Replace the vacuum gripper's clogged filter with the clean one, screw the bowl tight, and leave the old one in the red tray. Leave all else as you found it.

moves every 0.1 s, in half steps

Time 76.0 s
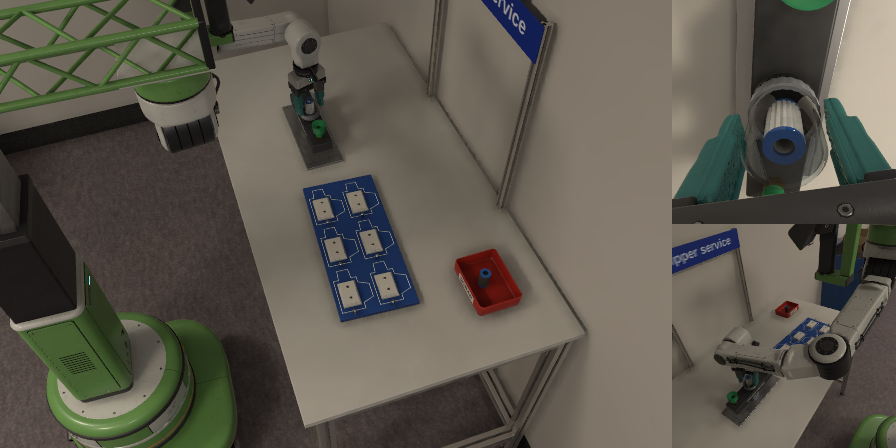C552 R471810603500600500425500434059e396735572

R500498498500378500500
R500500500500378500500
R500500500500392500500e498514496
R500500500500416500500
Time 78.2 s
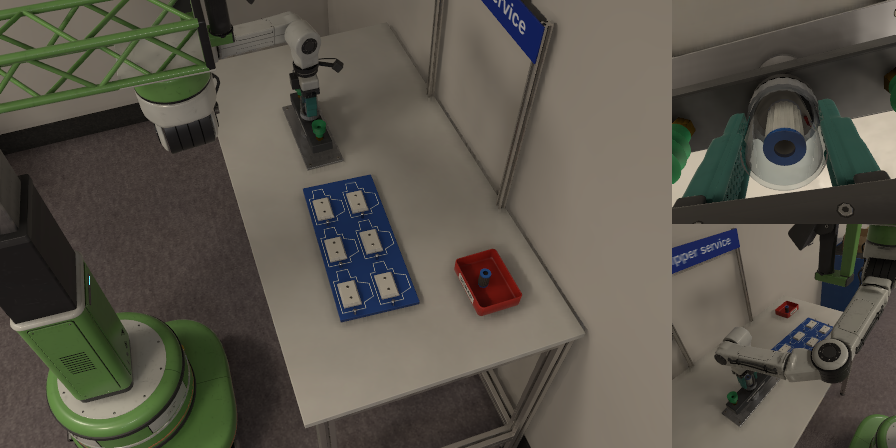C552 R471810603500600500525500403051e396740570

hold
hold
R500500498500506500500
R500500498500530500500
R500500500500560500500e502488504
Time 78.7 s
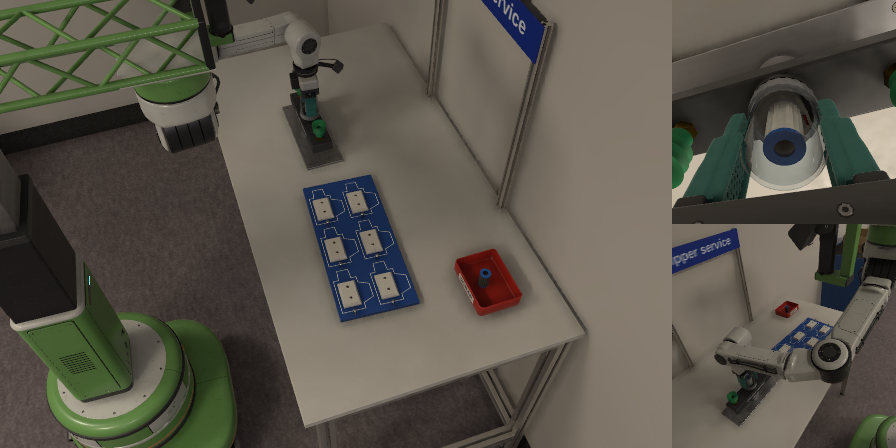C552 R471810603500600500516500401051e396739570

R500500500500590500500
R500500500500610500500e501480506
R500500500500618500500
R500500498500622500500e501482506
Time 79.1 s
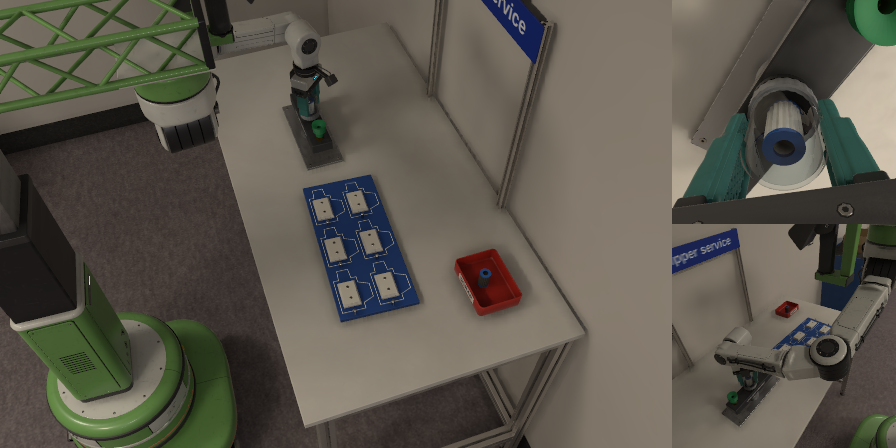C552 R471810603500600500444500417051e396736572

R500500498500622500500
R500500498500622500500e502484504
R500500500500622500500
R500500500500622500500e504486504
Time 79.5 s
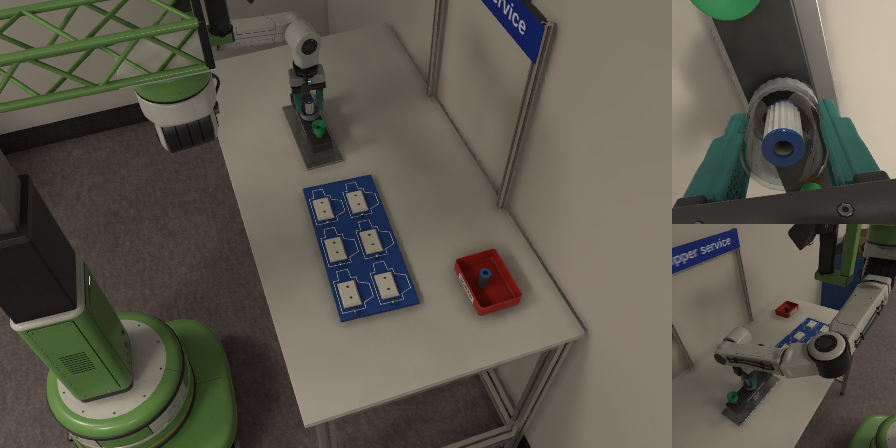C552 R471810603500600500400500492051e397733573

R500500500500620500500
R500500498500620500500e502486504
R500500498500622500500
R500500498500622500500
